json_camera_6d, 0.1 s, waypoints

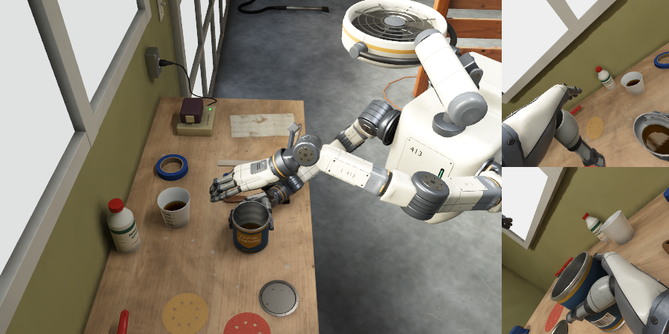R 2 170 1307, -16 73 -67, -99 -15 8, 96, tips 17 -12 123, 21 110 121, 3 106 126, -13 107 121, -29 105 102. L -20 72 1071, -20 70 69, 98 15 13, 96, tips 15 24 116, 21 -120 118, 4 -119 118, -13 -119 114, -28 -114 95. Camera 1119, 0 -71 -70
{"right": {"position": [0.002, 0.170, 1.307], "rotation": [0.038, -0.670, -0.742, -0.986, -0.145, 0.080], "gripper": 0.096, "thumb": [0.017, -0.012, 0.123], "index": [0.021, 0.110, 0.121], "middle": [0.003, 0.106, 0.126], "ring": [-0.013, 0.107, 0.121], "little": [-0.029, 0.105, 0.102]}, "left": {"position": [-0.020, 0.072, 1.071], "rotation": [0.012, -0.700, 0.714, 0.979, 0.154, 0.135], "gripper": 0.096, "thumb": [0.015, 0.024, 0.116], "index": [0.021, -0.120, 0.118], "middle": [0.004, -0.119, 0.118], "ring": [-0.013, -0.119, 0.114], "little": [-0.028, -0.114, 0.095]}}

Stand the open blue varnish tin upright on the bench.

{"right": {"position": [0.002, 0.171, 1.307], "rotation": [0.037, -0.668, -0.744, -0.986, -0.145, 0.081], "gripper": 0.096, "thumb": [0.016, -0.015, 0.122], "index": [0.020, 0.112, 0.119], "middle": [0.003, 0.110, 0.124], "ring": [-0.013, 0.111, 0.119], "little": [-0.028, 0.104, 0.102]}, "left": {"position": [-0.019, 0.072, 1.071], "rotation": [0.012, -0.700, 0.714, 0.979, 0.154, 0.135], "gripper": 0.096, "thumb": [0.015, 0.024, 0.116], "index": [0.021, -0.121, 0.115], "middle": [0.004, -0.119, 0.118], "ring": [-0.013, -0.119, 0.114], "little": [-0.028, -0.115, 0.094]}}
